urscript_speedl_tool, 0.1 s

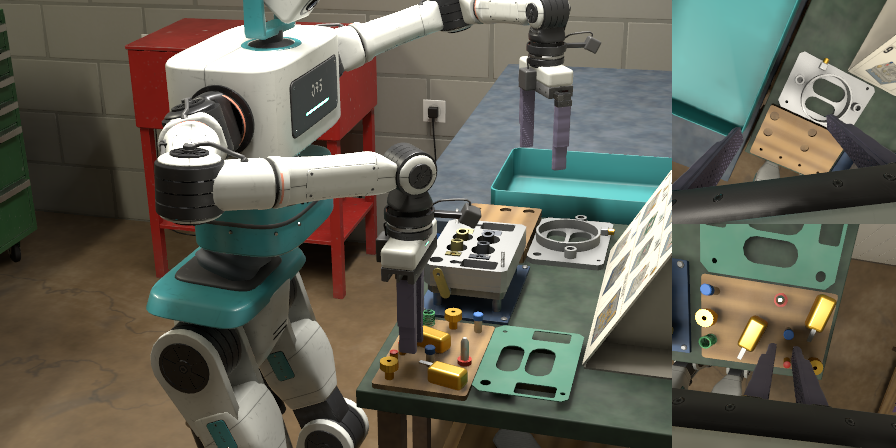R 80 747 1374, 0 100 0, -32 0 -95, 24. L 355 645 1887, 0 100 0, 26 0 -97, 128. Base. Camera 794, -1 38 92, 100 4 0

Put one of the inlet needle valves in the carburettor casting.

speedl(in_tool([-0.009, -0.011, -0.020, 0.00, 0.00, 1.05]), a=5) # right
rq_move(207) # right
speedl(in_tool([0.000, 0.000, 0.000, 0.00, 0.00, 0.00]), a=5) # left
rq_move(1) # left
set_base([0.000, 0.000, 0.00])
